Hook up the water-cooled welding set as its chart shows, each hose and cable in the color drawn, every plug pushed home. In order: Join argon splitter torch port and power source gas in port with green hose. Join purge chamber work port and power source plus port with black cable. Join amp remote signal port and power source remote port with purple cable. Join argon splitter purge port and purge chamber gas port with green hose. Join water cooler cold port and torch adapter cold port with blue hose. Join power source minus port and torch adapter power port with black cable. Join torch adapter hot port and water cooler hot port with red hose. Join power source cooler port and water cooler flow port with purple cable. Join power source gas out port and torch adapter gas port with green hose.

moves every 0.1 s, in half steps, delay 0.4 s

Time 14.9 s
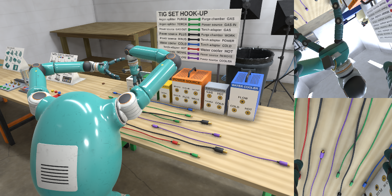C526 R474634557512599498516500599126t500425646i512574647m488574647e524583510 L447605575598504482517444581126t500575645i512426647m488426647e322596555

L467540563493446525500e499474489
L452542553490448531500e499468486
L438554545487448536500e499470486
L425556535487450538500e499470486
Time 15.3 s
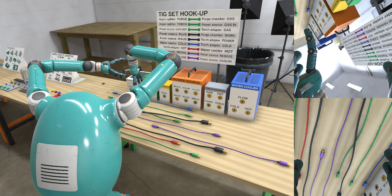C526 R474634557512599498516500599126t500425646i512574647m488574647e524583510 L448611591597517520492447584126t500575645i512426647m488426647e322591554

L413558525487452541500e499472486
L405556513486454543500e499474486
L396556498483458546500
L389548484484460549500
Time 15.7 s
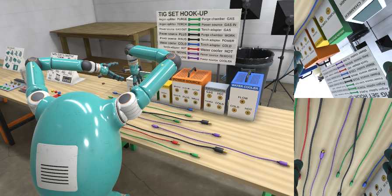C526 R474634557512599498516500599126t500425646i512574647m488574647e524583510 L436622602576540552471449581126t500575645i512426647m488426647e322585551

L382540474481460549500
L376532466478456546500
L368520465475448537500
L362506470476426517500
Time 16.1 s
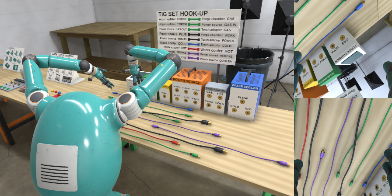C526 R474634557512599498516500599126t500425646i512574647m488574647e524583510 L414635604539565565463447576126t500575645i512426647m488426647e321580548

L372494483481408492500e464510484
L394486497489404476500e460518486
L415488506495408468500e462522487
L427490508498414468500e464522487
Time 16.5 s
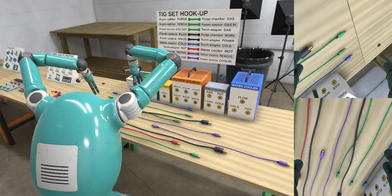C526 R474634557512599498516500599126t500425646i512574647m488574647e524583510 L385641597495581558452447570126t500575645i512426647m488426647e319575544

L432490507501418470500
L435490504501422473500
L439492499500426474500
L441494496500430477500
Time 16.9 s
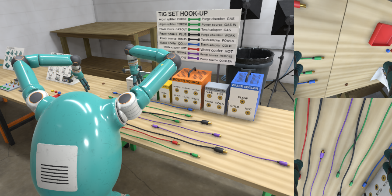C526 R474634557512599498516500599126t500425646i512574647m488574647e524583510 L363639595477589540409466524126t500575645i512426647m488426647e310578540

L445494494501434480500
L449492492500438482500e474518484
L452492492498440483500
L455496492499444486500
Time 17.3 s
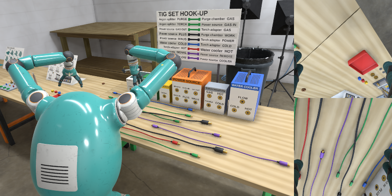C526 R474634557512599498516500599126t500425646i512574647m488574647e524583510 L349637595476593527406485469126t500575645i512426647m488426647e303582536

L459496490497450487500
L462494490499454489500
L466494491498458490500
L469496490498462493500
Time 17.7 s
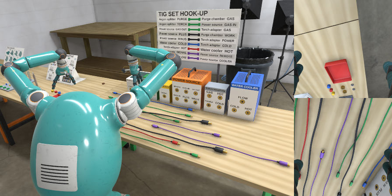C526 R474634557512599498516500599126t500425646i512574647m488574647e524583510 L338636593480597516429496430126t500575645i512426647m488426647e297585533

L475496490498468493500
L478496492498472493500
L481498492499478494500
L485498493498482496500
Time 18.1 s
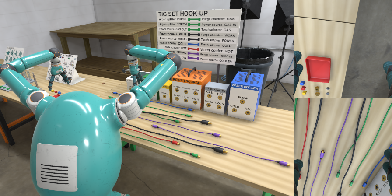C526 R474634557512599498516500599126t500425646i512574647m488574647e524583510 L330635591483598508456500410126t500575645i512426647m488426647e294587529

L488498496498486499500
L493500499498490499500
L497500500
hold
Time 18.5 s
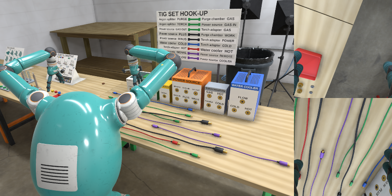C526 R474634557512599498516500599126t500425646i512574647m488574647e524583510 L325634589487599504475501403126t500575645i512426647m488426647e291588527

hold
R500520500t500506500i500494500m500494500 L500520500t500494500i500506500m500506500
R500544500t500512500i500488500m500488500 L500544500t500488500i500512500m500512500
R500566500 L498566499t500488500i500512500m500512500
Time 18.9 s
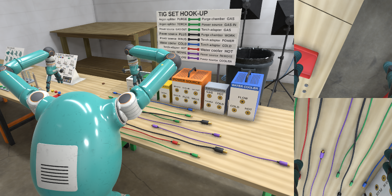C526 R474634557512599498516500599126t500425646i512574647m488574647e524583510 L324634588488599502481500402126t500575645i512426647m488426647e291588526

R500576500t500510499i500489499m500489499 L500576500t500490500i500511500m500511500
R500570500t500507500i500489500m500489500 L500570500501500498500t500493500i500511500m500511500
R500554500t500506500i500489500m500489500 L500554500t500495500i500511500m500511500
R500528500t500506500i500488500m500488500 L500528500t500495500i500511500m500511500
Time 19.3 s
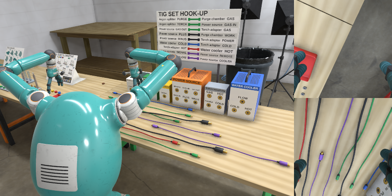C526 R474640557512599498516500599115t500433646i512565647m488565647e525585511 L324640588488599502481500402115t500567646i512435647m488435647e290589526

R500510500t500506500i500488498m500488498 Lt500494499i500511498m500511498
Rt500507500i500488494m500488494 L501500498t500493499i500511494m500511494
Rt500508500i500488488m500488488 Lt500492499i500512489m500512489
Rt500509499i500488486m500488486 Lt500491499i500513486m500513486
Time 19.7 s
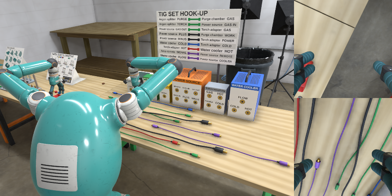C526 R474654557512599498516500599093t500442646i512553647m488553647e526591513 L324654588488599502481500402093t500558646i512447647m488447647e289593526

Rt500509495i500489489m500489489 Lt500491496i500511489m500511489
Rt500509491i500490494m500490494 Lt500491493i500511494m500511494
Rt500510488i500492498m500492498 Lt500490489i500508498m500508498 B501500499
Rt500512488 Lt500488487 B506496491
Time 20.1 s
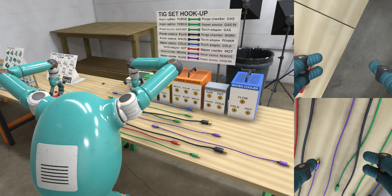C526 R474654557512599498516500599069t500450646i512536639m488536639e526591513 L324654588488599503480500402070t500550645i512462639m488463639e289593526

Rt500510492 L499500502t500490491 B515490476
R505502504t500508496 Lt500492495 B526482459
Rt500506498 Lt500494499 B535475446
Rt500495503i500499500m500499500 Lt500505504i500502499m500502499 B540471437
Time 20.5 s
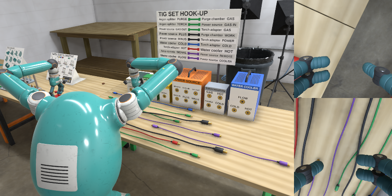C526 R474654557512599498516500599045t500463636i512525630m488525630e526591513 L325654589488599503480500402045t500537637i512475631m488475631e289593526

Rt500503500i500500501m500500501 Lt500497501i500501500m500501500 B542469432
Lt500497499 B542470433
B538472439
B532477449
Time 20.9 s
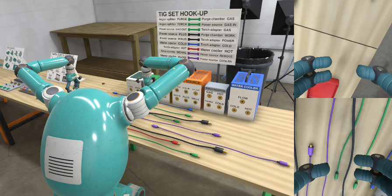C526 R498654558512599497529500596033t500473629i512523630m488523630e541591508 L354654609489599504467500405034t500527629i512476631m488476631e306593547

B523484463
Ri500500499m500500499 B512492480
hold
hold
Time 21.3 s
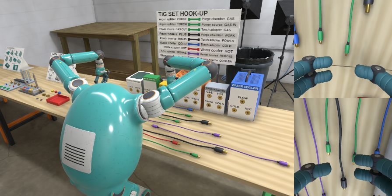C526 R533654552511599494547500588032t500475630i512523631m488523631e566591495 L402654630489599506450500413031t500525630i512477631m488477631e343593579

hold
hold
hold
hold
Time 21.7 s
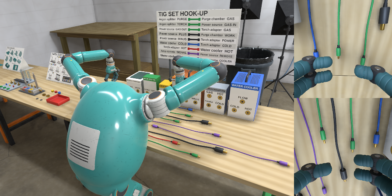C526 R542654549510599494551500586031t500475629i512523630m488523630e574591489 L414654634490599507445500416031t500525629i512477631m488477631e359593589

hold
R507522503 L495522506
R516548508 L490548515
R526572513 L487572526500498500500
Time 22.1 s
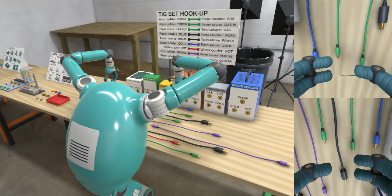C526 R542654549511599494551500586031t500475629i512523630m488523630e574591489 L414654634490599507446500416031t500525629i512477631m488477631e358593589

R530584514 L484584529
R533590514 L482590529500498500500
R531590512e504538511 L483590527500498500500
R522584510e503532513 L488584521e516516515
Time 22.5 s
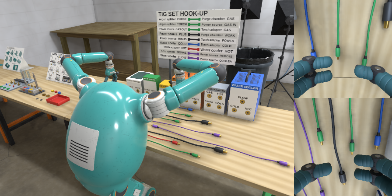C526 R544661551511599494551500586031t500475629i512523630m488523630e574594489 L413661636490599507446500416031t500525629i512477631m488477631e358594589

R512572507 L493574512
R506556502 L496556505
R501542498 L498542499
R500520500501502498500 L500520500
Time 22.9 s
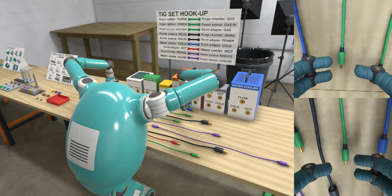C526 R551680553510599493551501586031t500475629i512523630m488523630e576602491 L409680642489599506447499415031t500525629i512477631m488477631e361599593

hold
R500500500500500500500
hold
hold
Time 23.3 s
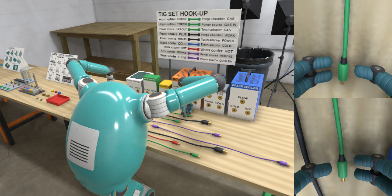C526 R552691554511599493551500586031t500475629i512523630m488523630e576608493 L408691643489599506447500415031t500525629i512477631m488477631e363602595

R499502502t500504500i500496500m500496500 L501502498500498500500t500496500i500504500m500504500
R497506503t500505500i500495500m500495500 L503504500i500505500m500505500
L502504501t500496500i500505500m500505500
Rt500503500i500495500m500495500 L500502500t500497500i500505500m500505500
Rt500502500i500495500m500495500 Lt500497500i500505500m500505500
Rt500502500 L500500500t500497500i500505500m500505500
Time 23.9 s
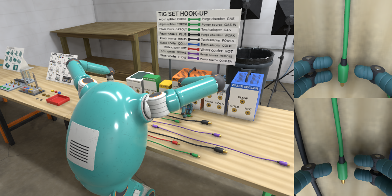C526 R552691554511599493552500586030t500476629i512523630m488523630e576609494 L408691643490599506448500415030t500524629i512478631m488478631e364602595

Rt500503500i500495500m500495500 Lt500497500i500505500m500505500
Rt500504500i500495500m500495500 Lt500496500i500505500m500505500
Rt500504500i500495500m500495500 Lt500496500i500505500m500505500
Rt500504500i500495500m500495500 Lt500501500i500505500m500500499
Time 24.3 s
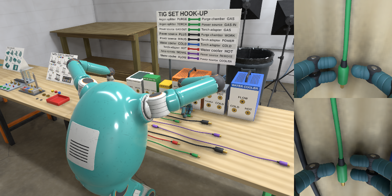C526 R551692554511599493552500586019t500481630i512517630m488517630e576609494 L409692643489599506448500415019t500520629i512484631m488484631e364602595

Rt500499499i500495500m500501500 Li500505499m500500499
Ri500495500 Lt500496498i500502498m500504498
Rt500504497i500498498m500497498 Lt500488494i500506496m500509496
Ri500500499 Lt500482489i500510493m500514492
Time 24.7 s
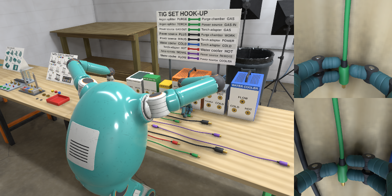C526 R551692554511599493552500586011t500484630i512511630m488512631e576609494 L409692643489599506448500415011t500517630i512489631m488488631e364602596

Rm500496499 Lt500482488i500513491m500515491
Rt500504499i500499499 Lt500483489
Li500513492
Lm500516491
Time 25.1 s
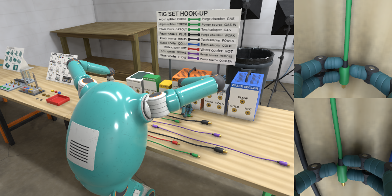C526 R551692554511599493552500586009t500483629i512507631m488512630e576609494 L409692643489599506448500415009t500516629i512492630m488489630e364602596

R498486499 L501482498
R493460499 L503456493
R490438500500494500500 L507430488500506500500
R488430498500486500500t500504499i500497499m500495498 L510414485500516500500
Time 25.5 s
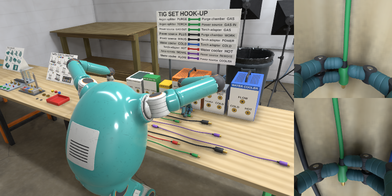C526 R551692554511599493552500586008t500485629i512509630m488512631e576609494 L409692643489599506448500415007t500514629i512492630m488489630e364602596

R490430500500478500500t500504498i500496498m500494497e496462492 L515406481500526500500
R493436499500470500500 L518406481500534500500
R494438498500466500500t500506497i500495498m500493496 L521408481499536502500
R493438499500464500500 L522410479499536502500
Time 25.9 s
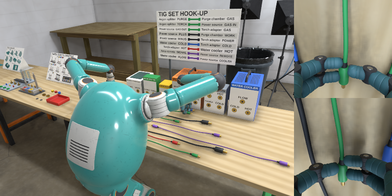C526 R550685554511599494550500587008t500485629i512509630m488512631e576606493 L409684642490599507446500416007t500515629i512492630m488489631e362600594

R494438501500462500500 L525414476500536500500e498478490
R493440499500464500500t500508496i500494496m500492495 L528422471500538500500e502480494
R491442498500464500500 L537434463499538502500e508482499
R487444500498464499500t500509495i500493496m500491495 L542444457499536502500e513484503
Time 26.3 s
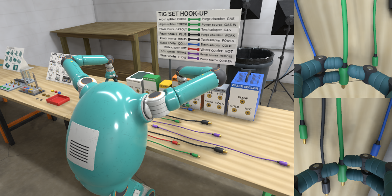C526 R548670554512599497531500595008t500485630i512509630m488511631e576599490 L413663638492599509428500430007t500515629i512492630m488489631e358596590

R484446500498464499500 L548452451500536500500e515486504
R480448499500464500500 L553462445500536500500e521484506
R476452498500464500500t500510494i500492495m500490494 L559472440499536502500e524482509
R471456497500464500500 L565478436499536502500e531482512
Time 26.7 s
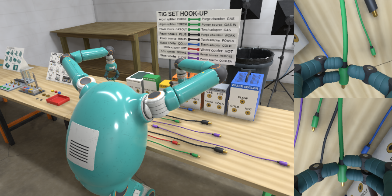C526 R547657554512599500504499600007t500485630i512508631m488511631e575594488 L420646631494599511412500453007t500515629i512492630m488489631e358591589

R466458501500464500500t500511494m500489494 L567482433498536499500e536482513
R462462500499464502500 L565482432498538499500e541480513
R457464499500464500500t500512493i500491494m500488493 L565480432500538500500
R454468499500464500500 L565480432500536500500
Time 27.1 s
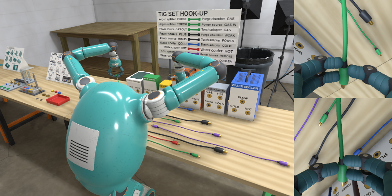C526 R543646554512599503477500597007t500485630i512508631m488511631e574590487 L431638620497599513402500478007t500515629i512492630m488489631e363588590

R452470499500466500500t500513492i500490494m500487492 L565482432498536499500
R447472498500466500500 L567482433498536499500
R444474499500464500500t500514491i500489493m500486492e482480522 L565482432497536500500e563472505
R444474499499464502500 L565482432500536500500
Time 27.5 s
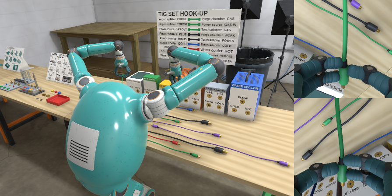C526 R534637554511599506451500587007t500485630i512508631m488511631e572586489 L446633605501599513400500506007t500515629i512492630m488489631e372583593

R447476498499466502500 L560484438500534500500
R450478498500468500500t500516490i500488492m500485491 L551486446498530499500
R463484501500476500500 L533490465498520499500
R484492500 L514496486
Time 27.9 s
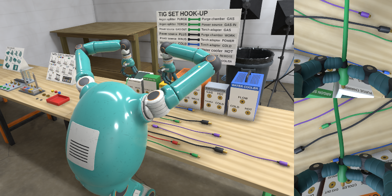C526 R523631554509599509430500571007t500485630i512508631m488511631e568583494 L460629591504599512406500533007t500515629i512492630m488489631e385578595

Rt500517489i500487492m500484490
R500500500
R500500500500500500500t500518488i500486491m500483489
hold
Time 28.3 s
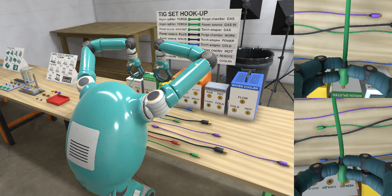C526 R513626553507599511416500554007t500486630i512508631m488511631e565580498 L471626579507599511415500553007t500515629i512492630m488489631e397575595

hold
hold
hold
R502504501 L500504503
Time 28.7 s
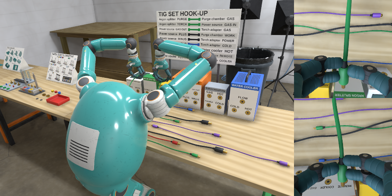C526 R513626553506599510415500553007t500486630i512508631m488511631e565580499 L472626579507599511415500553007t500515629i512492630m488489631e397575595

R507522511 L507522511
R512546520499500502500 L512546520
R519568531497498503500 L519568531500502500500e511526514
R525582536496498502500e510540516 L523584539e515532517
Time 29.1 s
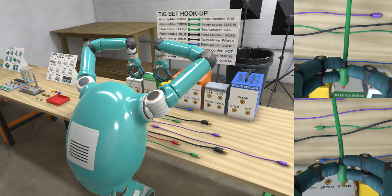C526 R513626553507599510415500553007t500486630i512508631m488511631e565580499 L471626579507599511415500553007t500515629i512492630m488489631e397575595

R527590540496500502500e508542519 L523588542e516536518
R527590540496500502500e506546521 L523590542501502498500
R525590539497498503500e505550522 L524590540
R525590539497498503500e502550520 L523590539501502498500e511524512
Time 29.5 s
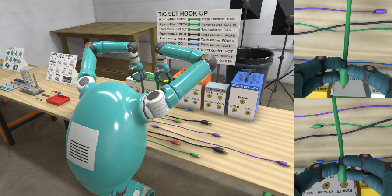C526 R515635557505599509415500552007t500486630i512508631m488511631e566586501 L474636583507599511415500553007t500514629i512492630m488489631e398579597

R523592535e501550521 L521594535e525552517
R523588532499500502500e499548520 L521590535e524560522
R520584532e496548520 L520586532e526552516
R522572533e495538516 L522572533
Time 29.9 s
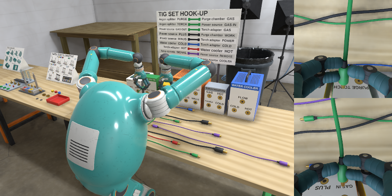C526 R521655566504600506414500552007t500486630i512508631m488511631e567595505 L479655592507599511416500554007t500514629i512492630m488489631e403587601

R524544537e490526518 L524544537
R524516537 L523516539
R515506523 L514506524
R505498509
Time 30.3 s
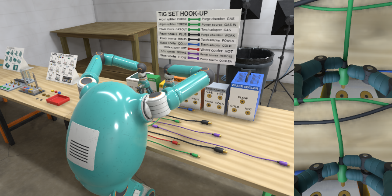C526 R525674573502600504414500551007t500486630i512508631m488511631e567606510 L483675600507599511416500555007t500514629i512492630m488489631e408597604

R500498500501500498500
hold
R500500500
hold
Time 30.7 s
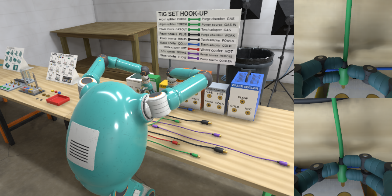C526 R530680580502600504414500551007t500486630i512508631m488511631e565610513 L488681607507599511416500555007t500514629i512492630m488489631e412602605

R502500507 L505498507
R507498516499500502500 L510496516501502498500
R511498522 L514496521
R512498520 L514498521
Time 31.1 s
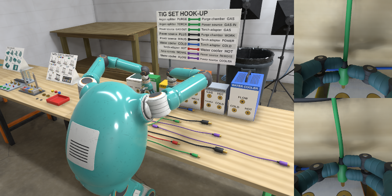C526 R530680580503600505414500551007t500486630i512508631m488511631e565610513 L488681607507599512416500555007t500514629i512492630m488489631e412602605

R510500516 L512498517
R509500515 L511498514
R509500515 L510500513
R510500513 L507500513
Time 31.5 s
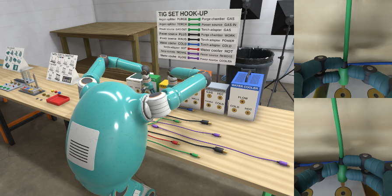C526 R531680583502600504414500551007t500486630i512508631m488511631e564611514 L490680610508599512417500555007t500514629i512492630m488489631e413602605

R510500513501500498500 L509500515
R509500518505500497500 L510500516
R512500520505500497500 L512498520
R514498521504500498500 L514500521
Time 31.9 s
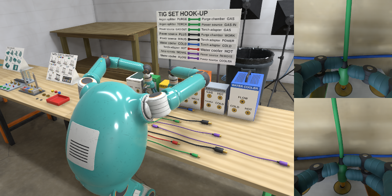C526 R534680586502600504414499551007t500486630i512508631m488511631e563611516 L492680613508599512417500556007t500514629i512492630m488489631e415603605

R515498523504500498500 L514500521
hold
R507500511t500519486m500485491 L505498509
R500502503 L500498500
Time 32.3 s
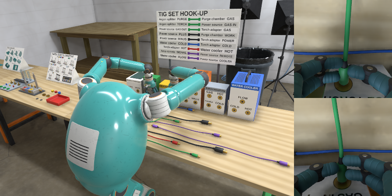C526 R535680588503600506414500551007t500485631i512508631m488510631e562612517 L494680616508599512417500556007t500515629i512492630m488489631e417604605

R498502499500500500500 L497498497
hold
hold
Rt500515490i500490494m500488494 Lt500483489i500514492
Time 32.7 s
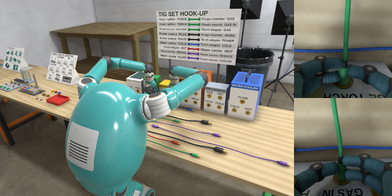C526 R536680590504600507414500551007t500485631i512507631m488510631e562612517 L494680617508599512417500555007t500515629i512492630m488489631e418605605

Rt500505497i500496498m500496498 L498500499t500489493i500507495m500510494
Rt500499500i500501500m500501500 Lt500500498i500495499m500498498
Rt500498500i500502500m500502500 Lt500508501i500487500m500489499
Rt500496500i500504500m500504500 Lt500510502i500486501m500488500
Rt500495500i500505500m500505500 Lt500511503i500488501m500488501
